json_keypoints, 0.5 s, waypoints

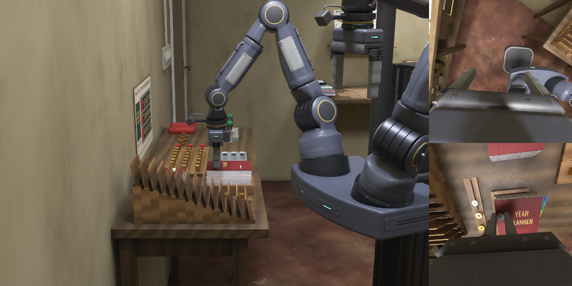R 351 -336 101, 0 0 -100, -40 -92 0, 17. L 303 326 443, 0 0 -100, 0 -100 0, 110. Base. Camera 981 1258 619, -35 -90 -25, -93 37 -1
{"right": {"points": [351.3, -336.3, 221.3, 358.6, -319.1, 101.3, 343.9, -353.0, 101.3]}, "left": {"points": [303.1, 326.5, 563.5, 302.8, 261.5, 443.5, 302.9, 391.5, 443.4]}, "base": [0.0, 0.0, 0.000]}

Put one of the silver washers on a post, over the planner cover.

{"right": {"points": [351.8, -336.8, 216.4, 361.3, -314.5, 96.5, 342.2, -358.5, 96.4]}, "left": {"points": [303.1, 326.4, 563.4, 302.9, 261.4, 443.5, 303.0, 391.4, 443.4]}}
